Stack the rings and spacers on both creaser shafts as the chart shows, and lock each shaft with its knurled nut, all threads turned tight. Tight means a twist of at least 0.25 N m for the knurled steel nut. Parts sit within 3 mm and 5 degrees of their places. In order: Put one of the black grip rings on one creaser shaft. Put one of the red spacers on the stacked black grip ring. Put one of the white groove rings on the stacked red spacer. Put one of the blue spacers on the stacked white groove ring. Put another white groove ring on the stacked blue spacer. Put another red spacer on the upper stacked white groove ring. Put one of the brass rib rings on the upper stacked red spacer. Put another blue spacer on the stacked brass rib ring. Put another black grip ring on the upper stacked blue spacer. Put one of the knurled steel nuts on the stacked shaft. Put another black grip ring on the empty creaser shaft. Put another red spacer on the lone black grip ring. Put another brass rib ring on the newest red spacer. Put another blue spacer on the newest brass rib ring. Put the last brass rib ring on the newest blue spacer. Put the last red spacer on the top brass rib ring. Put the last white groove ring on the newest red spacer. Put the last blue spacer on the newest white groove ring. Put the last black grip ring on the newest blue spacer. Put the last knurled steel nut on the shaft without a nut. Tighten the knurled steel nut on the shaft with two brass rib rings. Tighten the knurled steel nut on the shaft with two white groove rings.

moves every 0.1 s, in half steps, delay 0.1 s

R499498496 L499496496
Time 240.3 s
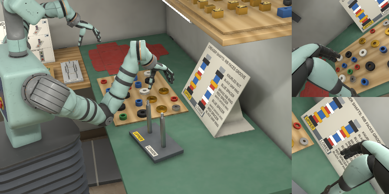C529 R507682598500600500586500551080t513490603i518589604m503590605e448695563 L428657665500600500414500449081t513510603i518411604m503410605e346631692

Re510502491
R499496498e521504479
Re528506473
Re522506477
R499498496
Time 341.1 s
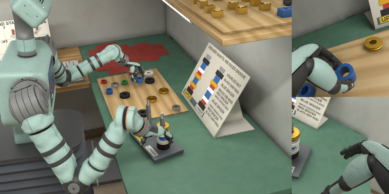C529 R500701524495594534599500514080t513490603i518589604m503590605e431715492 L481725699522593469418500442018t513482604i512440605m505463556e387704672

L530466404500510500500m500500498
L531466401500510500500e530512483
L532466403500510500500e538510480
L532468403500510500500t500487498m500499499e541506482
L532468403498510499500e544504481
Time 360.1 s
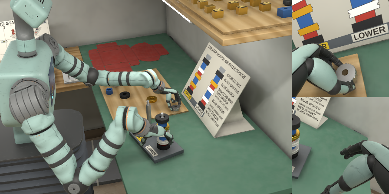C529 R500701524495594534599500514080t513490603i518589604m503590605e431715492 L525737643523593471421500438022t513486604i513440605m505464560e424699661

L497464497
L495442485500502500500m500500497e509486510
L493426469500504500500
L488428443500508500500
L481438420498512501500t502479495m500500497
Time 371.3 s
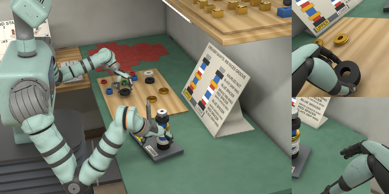C529 R500701524495594534599500514080t513490603i518589604m503590605e431715492 L462730681496593463401500512031t513490605i513430605m505463559e376703672

L527446421500490500500m500500497e509500502
L530450412500488500500e518504497
L533452407498488501500e529504498
L533454407498488499500i502517498m500500498e537504499
L533452407499488498500e546504499
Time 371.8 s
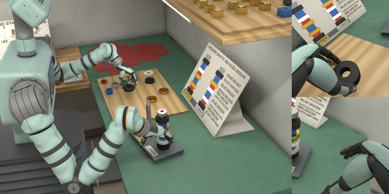C529 R500701524495594534599500514080t513490603i518589604m503590605e431715492 L470715660499593463400499502030t513489605i512430605m505463555e380702673

L531452407499488498500e558502498
L532452409498488501500m500499498e567498495
L532452409498488501500e577496492
L531452407498488499500e586492487
L531454407498488499500e592490481
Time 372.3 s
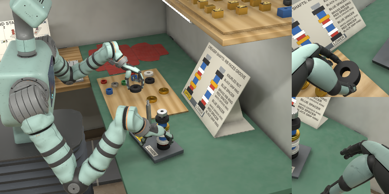C529 R500701524495594534599500514080t513490603i518589604m503590605e431715492 L479703635503593463400500490031t513489605i513430605m505462553e397702673

L532454409500488500500e598484473
L530454412500490500500e596480466
L528458419498490499500
L520468440498492499500
L510478464500496500500
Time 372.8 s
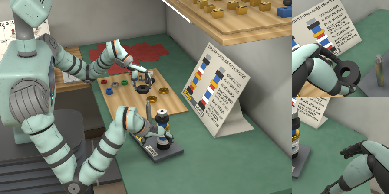C529 R500701524495594534599500514080t513490603i518589604m503590605e431715492 L489692610508593464402500479031t513489605i513430605m505462552e423697665

L501488483500498500500
L499494496
hold
hold
hold
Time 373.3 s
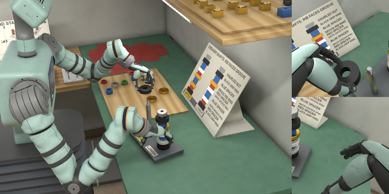C529 R500701524495594534599500514080t513490603i518589604m503590605e431715492 L490689605508593464403500477031t513489605i513430605m505462552e428695662

hold
hold
L496498501
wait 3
L500496485498500501500
L504498470
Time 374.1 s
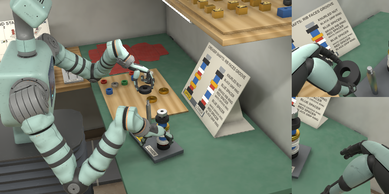C529 R500701524495594534599500514080t513490603i518589604m503590605e431715492 L490689605508593464403500477031t513489605i513430605m505462552e428695662

L509500454496500499500
L509504445
L505518459498500499500
L501534481
L498544494
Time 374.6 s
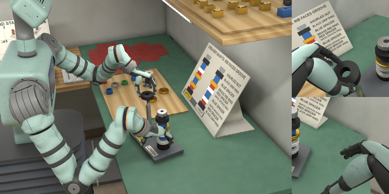C529 R500702523495594534599500514080t513490603i518589604m503590605e431715492 L493692594509592461403499477031t513489605i513430605m505462552e432697655

L498548501
L498560501
L498572501
L498582501
L498590501
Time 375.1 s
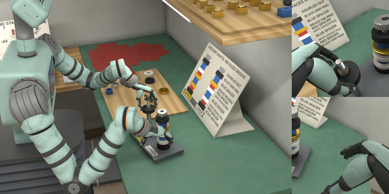C529 R500701524495594534599500514080t513490603i518589604m503590605e431715492 L493708593509592461403499477031t513489605i513430605m505462552e423704655

L498590501
L498582501
L496558499
L498534499
L498514501
